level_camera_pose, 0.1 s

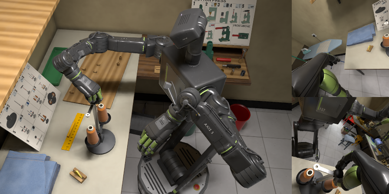R -216 953 817, -1 100 0, 92 1 -39, 25, tips 14 24 125, 24 61 127, 7 66 125, -10 40 66, -22 39 60. L 50 864 546, 0 100 1, 89 0 45, 96, tips 15 12 123, 21 -106 124, 4 -106 125, -13 -107 122, -28 -104 102. Base. Camera 1311, 2 75 66, 100 -2 0
R446738454499600500592501461025t500500500i500500500m500500500r500500500l500500500 L512716387500600501589500545096t500500500i500500500m500500500r500500500l500500500 B500500500

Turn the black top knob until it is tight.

R446738455499600500564501423007t502516496i499496497m500493498r500500497l501500497
